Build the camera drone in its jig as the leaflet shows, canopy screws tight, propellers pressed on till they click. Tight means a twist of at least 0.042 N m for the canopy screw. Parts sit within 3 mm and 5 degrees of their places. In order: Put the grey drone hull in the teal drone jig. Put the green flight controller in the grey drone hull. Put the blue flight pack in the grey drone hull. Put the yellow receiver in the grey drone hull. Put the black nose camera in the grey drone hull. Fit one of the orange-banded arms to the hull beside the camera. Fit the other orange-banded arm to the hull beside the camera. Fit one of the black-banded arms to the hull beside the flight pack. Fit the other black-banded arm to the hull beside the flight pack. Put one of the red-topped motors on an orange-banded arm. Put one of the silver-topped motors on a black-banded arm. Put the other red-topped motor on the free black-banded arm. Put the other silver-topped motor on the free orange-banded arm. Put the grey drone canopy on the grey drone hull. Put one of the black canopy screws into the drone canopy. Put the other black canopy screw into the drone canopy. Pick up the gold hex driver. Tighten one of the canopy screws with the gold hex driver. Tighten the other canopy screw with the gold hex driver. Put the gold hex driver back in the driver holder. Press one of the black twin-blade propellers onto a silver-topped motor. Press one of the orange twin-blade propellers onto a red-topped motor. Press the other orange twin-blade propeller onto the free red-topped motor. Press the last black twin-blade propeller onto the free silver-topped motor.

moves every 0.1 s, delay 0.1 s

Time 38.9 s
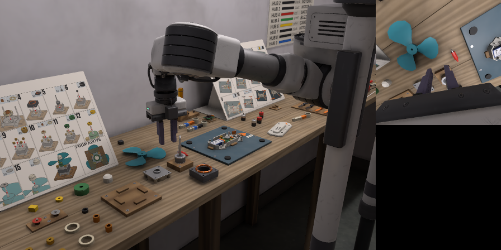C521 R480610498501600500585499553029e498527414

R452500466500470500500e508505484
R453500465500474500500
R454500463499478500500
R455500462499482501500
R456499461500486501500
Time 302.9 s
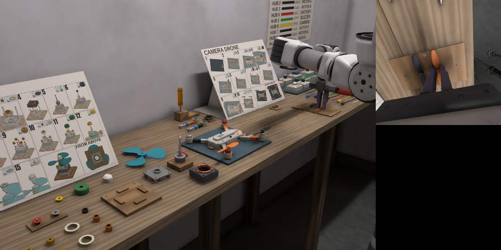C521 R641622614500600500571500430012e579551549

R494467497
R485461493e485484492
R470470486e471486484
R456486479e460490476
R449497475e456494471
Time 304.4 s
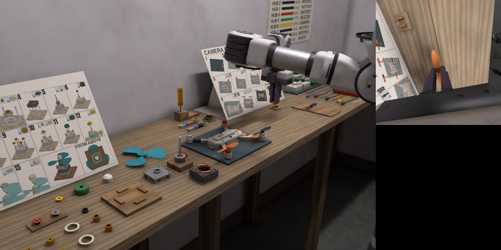C521 R581607586500600501571501430012e535541507

R448500475
R448500475
R448500475
R448500475
R449500475
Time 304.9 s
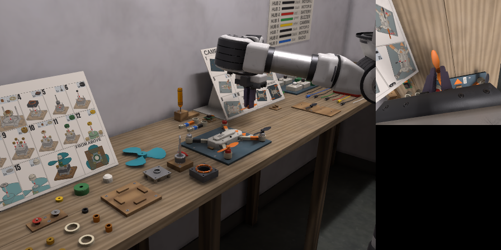C521 R553607573500600501571501429012e528541486

R450502475
R453504477
R465508484
R480511491
R492509496
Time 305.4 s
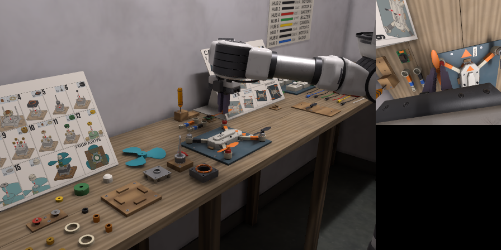C521 R529608561500600501571501430012e525543470

hold
hold
hold
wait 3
R505501500
R509502500e500503502
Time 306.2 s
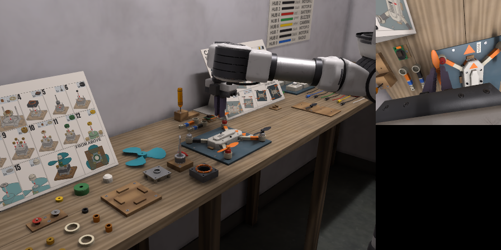C521 R527610560499600501571501430012e525544469

R511502500e500503502
R510502500e500502502
R506501499499500500500e500500502
R503501499
R500502500
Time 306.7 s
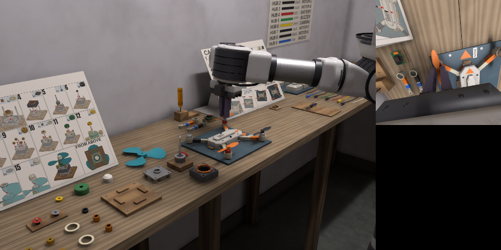C521 R532611560499600500571501430012e525544470

R500503500
R500503500
R500502500
hold
hold
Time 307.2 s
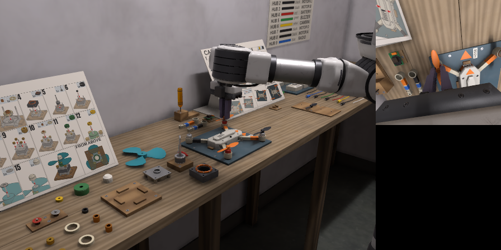C521 R532612560499600500571500430012e525545470

hold
R500504500
R500509500
R500511500
R500513500
R500514500
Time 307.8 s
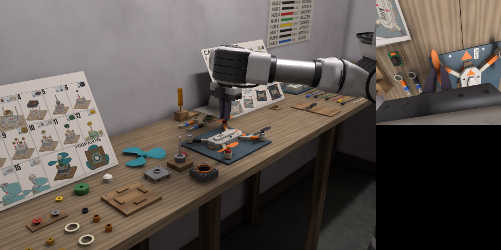C521 R532613560499600500571501430012e525546470

hold
hold
hold
R500503500
R500498500
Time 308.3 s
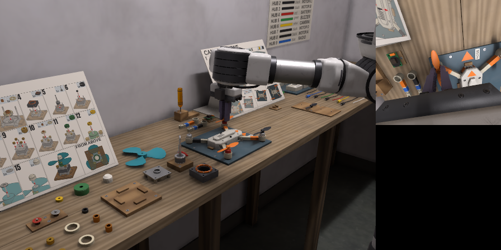C521 R532615560499600500571501430012e525546470

R500497500
hold
hold
hold
hold
R500501500
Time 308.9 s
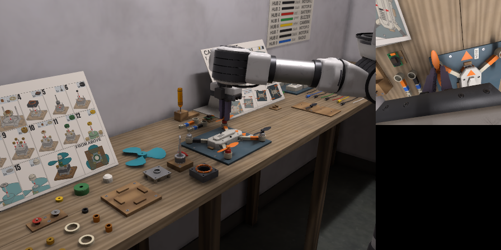C521 R532614560499600500571500430012e525545470

R500503500500500500510
R500503500500500500509
hold
hold
hold
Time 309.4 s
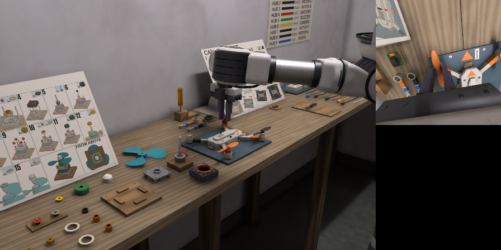C521 R532614560499600500571500430022e525546470

hold
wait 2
R500491500
R503483502
R516481510
R532487520
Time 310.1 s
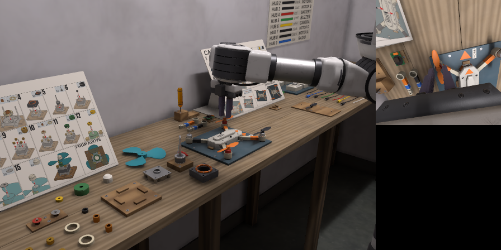C521 R534609562499600500571501430021e525543472

R543494527
R547498530
R549500531
R549501531
R549501531
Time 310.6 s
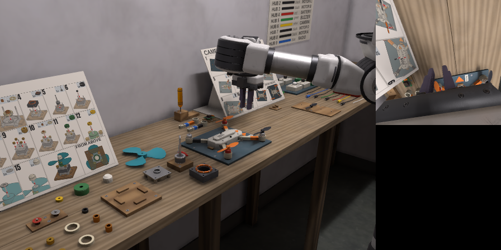C521 R556608575499600500571500430021e528542487

R549500531
R549500531501500500500
R549501531
R548501531
R549501531
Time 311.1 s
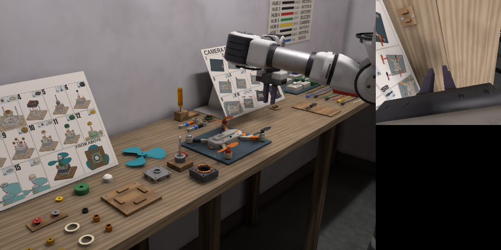C521 R581608591499600500571501430021e537542510

R549500531
R549500531501500500503
R549500531
R549501531
R549501531
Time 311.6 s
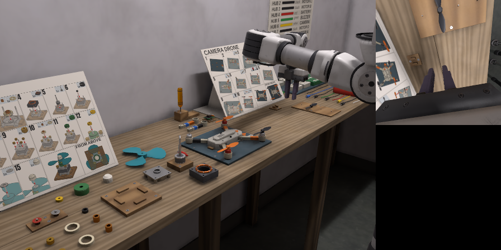C521 R607608607499600500571501430024e553543531

R548501531
R546505530
R542509527
R529515518
R514517509
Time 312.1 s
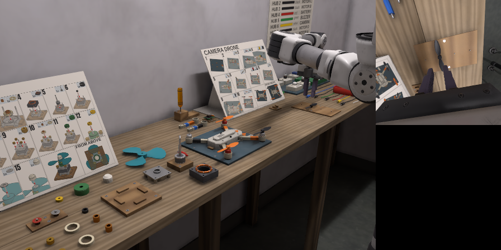C521 R631611622500600500571500430024e576546547

R503512503
R500504501
hold
hold
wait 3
R501504499
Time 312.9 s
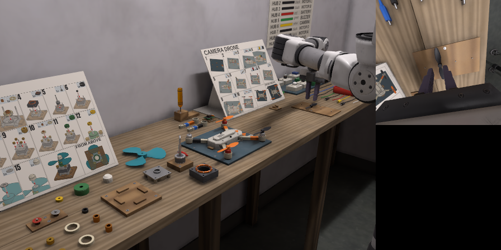C521 R632615623500600501571501430024e580549549

R502508498
R502513497
R501514498
R501513499
R501510500
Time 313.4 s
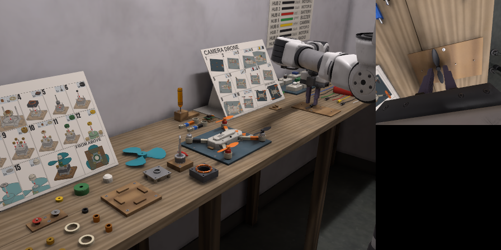C521 R633620622499600500571501430024e580551549

hold
hold
R500500500
R500500500500500500477
hold
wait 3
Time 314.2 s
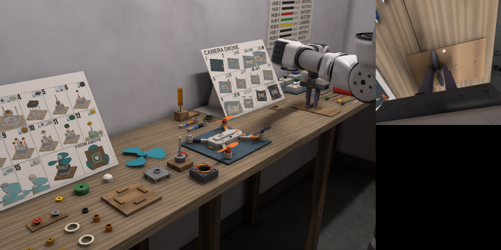C521 R633622622499600501571501430020e580552550

hold
hold
hold
R500491500
R498480499
R493466495
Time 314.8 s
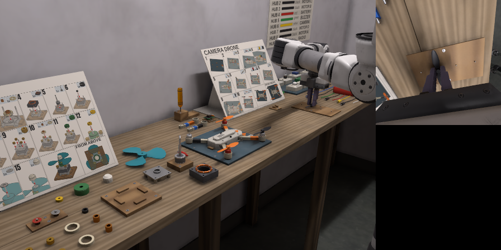C521 R633620622500600500571501430012e580552549

R484461490
R469472480e466488482
R458488471e455495474
R451498466e451497468
R451500466e455497466
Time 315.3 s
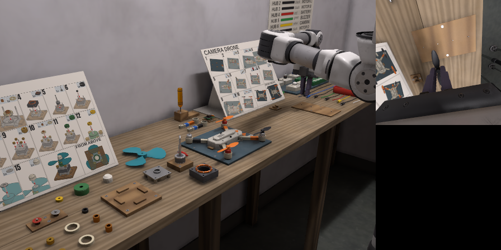C521 R619607613499600501571501430012e567544542

R451500466e458496463
R451501466
R451501465
R451501465
R451500466
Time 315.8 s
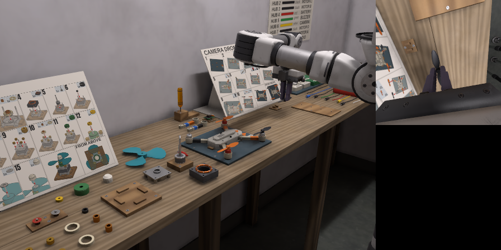C521 R594607595499600501571501430012e545542522

R451500467
R452500466499499499500
R452500466
R451500466499500500500
R451500466
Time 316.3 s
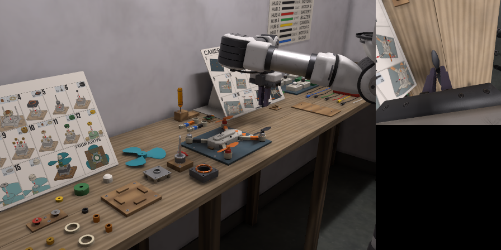C521 R569607578500600501572500430012e531542498

R451500466
R452500467
R452500467
R451500466
R451500466
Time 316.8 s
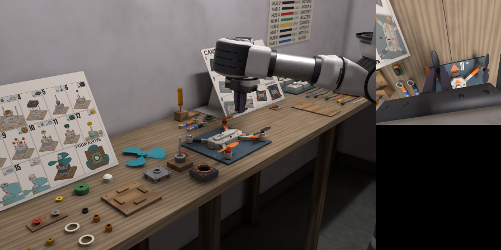C521 R543607560500600500571500430012e526541473

R451500466500499500500e500505461
R452500466
R452501466
R452501466
R452500467
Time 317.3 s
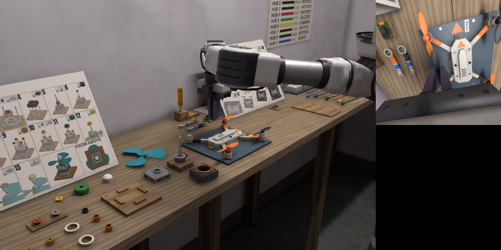C521 R518607543500600501572501430012e526543453

R452501467
R455503469
R467508477
R481512487
R492509495
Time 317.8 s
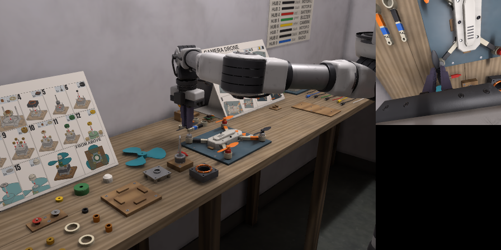C521 R496610528500600501572500431012e528545443

hold
hold
hold
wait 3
R504501500
R507501500
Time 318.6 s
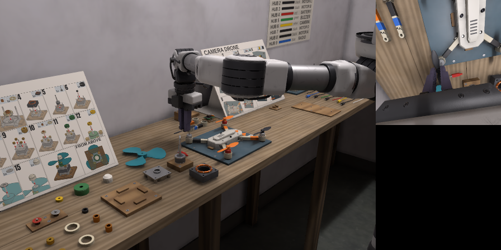C521 R496611527499600500572501431012e528546443

R509502500500501500500
R508501500
R505501500
hold
R500502500
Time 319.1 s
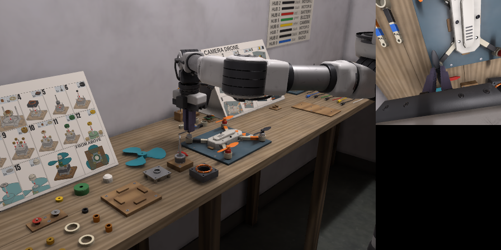C521 R499611528499600500571501430012e528546441

R500503500
R500503500
R500502500
hold
hold
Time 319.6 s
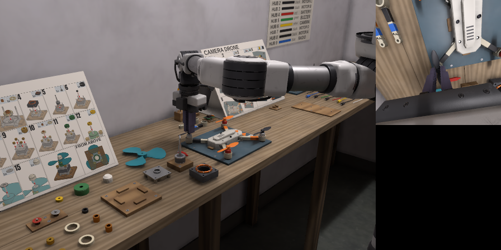C521 R499613528500600500571501430012e528546441

hold
R500504500
R500509500
R500511500
R500513500
R500514500
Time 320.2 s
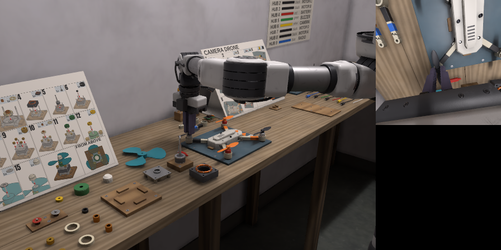C521 R499614528499600501571501430012e528547442

hold
hold
hold
R500504500
R500498500
R500497500
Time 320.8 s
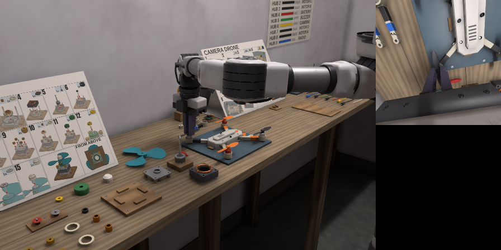C521 R499615528499600501571501430012e528547442

hold
hold
hold
hold
R500499500
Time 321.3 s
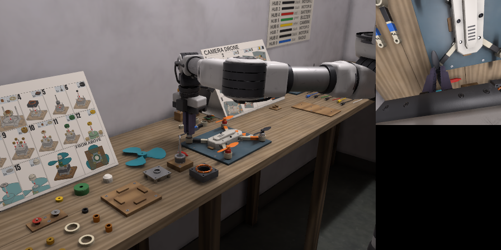C521 R499614528500600500571501430012e528547442

R500498500
hold
hold
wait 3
R500503500
R500505500500500500510
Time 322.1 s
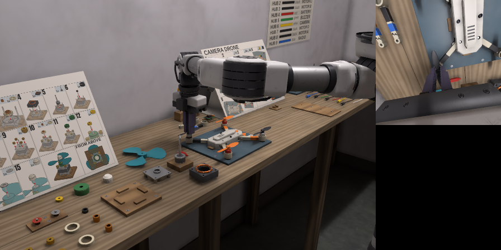C521 R499613528499600500571501430012e528546442

R500504500500500500509
hold
hold
hold
hold
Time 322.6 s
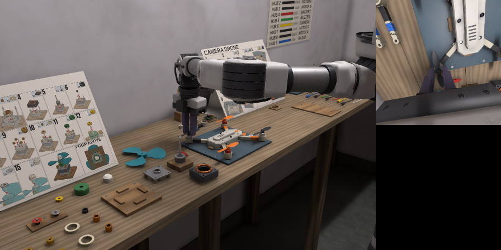C521 R499615528500600500571501430021e528547442

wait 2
R500493500500500500512
R500483500500500500540
R500469500500500500540
R500459500500500500540
R500453500500500500540
R500454500500500500540
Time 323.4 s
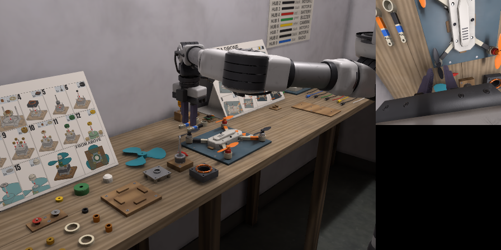C521 R499603528499600501571501430033e529541441

R500464500500500500540
R500476500500500500540
R500489500500500499540
R500497500499500499540
R500501500499500500538
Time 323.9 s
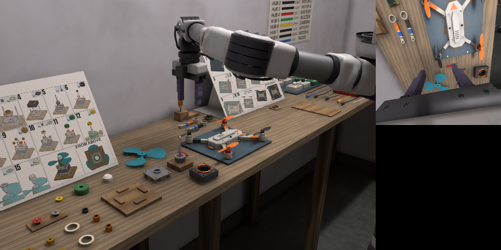C521 R499587528500600501571501430079e530533442

hold
R500500500
hold
hold
hold
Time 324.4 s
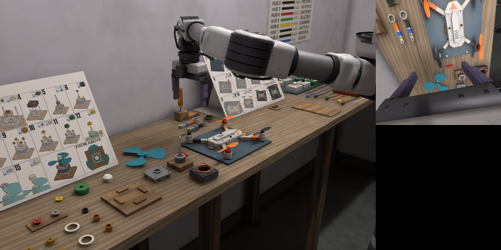C521 R499587528499600500571500430110e530533442

hold
hold
hold
hold
hold
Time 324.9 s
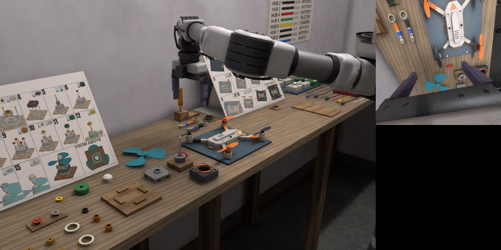C521 R499587528499600500571500430110e530533442

done
